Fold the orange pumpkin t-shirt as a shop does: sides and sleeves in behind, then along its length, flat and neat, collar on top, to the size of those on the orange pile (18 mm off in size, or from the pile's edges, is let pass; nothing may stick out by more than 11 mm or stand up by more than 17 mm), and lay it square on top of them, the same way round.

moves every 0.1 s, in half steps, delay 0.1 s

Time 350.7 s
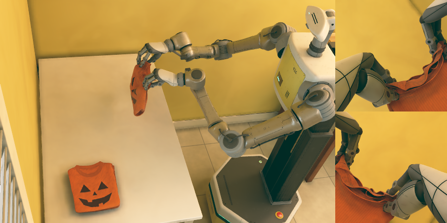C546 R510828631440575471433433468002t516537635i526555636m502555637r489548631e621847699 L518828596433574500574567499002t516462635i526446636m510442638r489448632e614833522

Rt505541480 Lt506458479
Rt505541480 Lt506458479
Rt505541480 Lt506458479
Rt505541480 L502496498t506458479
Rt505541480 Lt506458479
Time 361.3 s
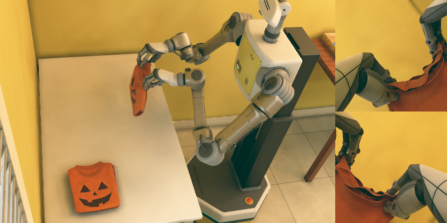C546 R511828631440575471433433468002t516537635i526555636m502555637r489548631e593866709 L518827596433574500574567499002t516462635i526447636m510443638r489448632e591847520

Rt505541480 Lt506458479
Rt505541480 Lt506458479
Rt505541480 Lt506458479
Rt505541480 Lt506458479
Rt505541480 Lt506458479
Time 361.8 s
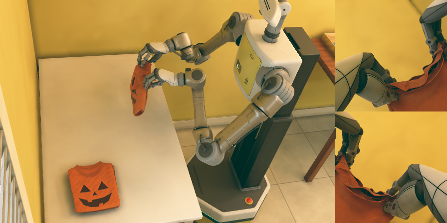C546 R511828631440575472433433468002t516537635i526555636m502555637r489548631e593866709 L518827596433574500574567499002t516462635i526447636m510443638r489448632e591847520

Rt505541480 Lt506458479
Rt505541480 Lt506458479
Rt505541480 Lt506458479
Rt505541480 Lt506458479
Rt505541480 Lt506458479
